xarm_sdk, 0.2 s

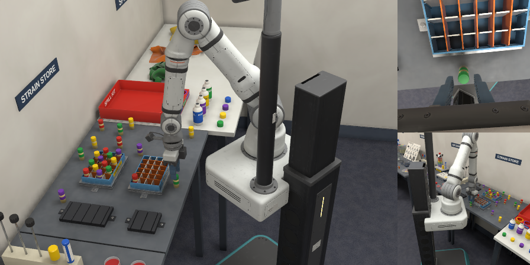R 266 250 69, 0 0 -100, 59 -81 0, 36. Base. Camera -846 1051 1190, 63 -52 -57, -66 -75 -4
arm.set_servo_cartesian([266.3, 249.5, 69.2, 179.9, -0.2, 35.9])
arm.set_gripper_position(282)
base.move(0.0, 0.0, 0.0)

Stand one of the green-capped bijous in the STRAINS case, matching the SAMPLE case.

arm.set_servo_cartesian([267.3, 249.5, 55.2, 180.2, -0.4, 35.9])
